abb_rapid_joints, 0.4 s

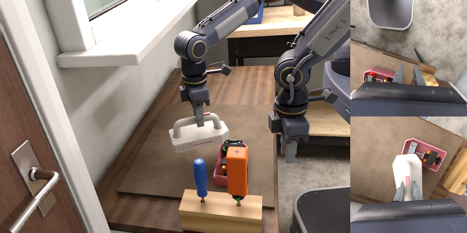R joints -27 73 -4 44 -15 72 21, 606 57 158, 0 0 -100, -18 98 0, 18. L joints -2 31 -4 117 -32 36 25, 402 221 134, 0 0 -100, 0 100 0, 25. Torso joints 505. Camera 611 809 625, 7 -86 -51, -99 0 -14
T_ROB_R: MoveAbsJ [-26.7,73.2,-3.6,43.9,-15.4,72.2,21.0], vmax, fine, tool0;
T_ROB_R: g_MoveTo 18.3;
T_ROB_L: MoveAbsJ [-1.7,30.7,-4.0,116.9,-31.6,36.0,24.6], vmax, fine, tool0;
T_ROB_L: g_MoveTo 24.9;
Set_torso [504.7];

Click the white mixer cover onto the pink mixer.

T_ROB_R: MoveAbsJ [-27.1,71.6,1.0,48.6,-20.0,70.5,-2.7], vmax, fine, tool0;
T_ROB_R: g_MoveTo 0.2;
